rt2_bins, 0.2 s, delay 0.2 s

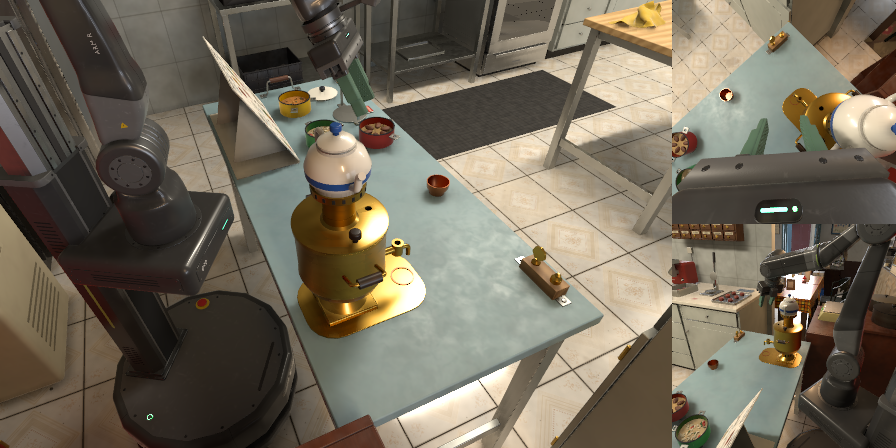R 499 45 383, 44 -5 -90, -11 -99 0, 45. Camera 567 -629 722, -14 72 -68, 99 15 -4

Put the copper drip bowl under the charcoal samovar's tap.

0 143 157 95 126 124 125 60
